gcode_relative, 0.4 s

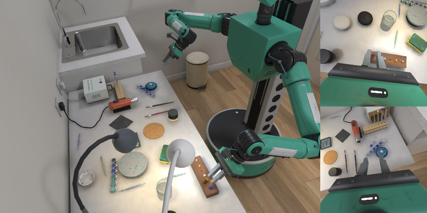R 541 -207 960, 69 -15 -71, -21 -98 1, 34. L 635 537 866, 65 -3 -76, -5 -100 -1, 17. Base. Camera 937 931 1697, -21 -71 -67, -93 35 -8

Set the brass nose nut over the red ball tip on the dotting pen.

T2 G91 G1 X-26.9 Y-5.4 Z-0.5 A0.1 B-3.0 C0.5 S21.7
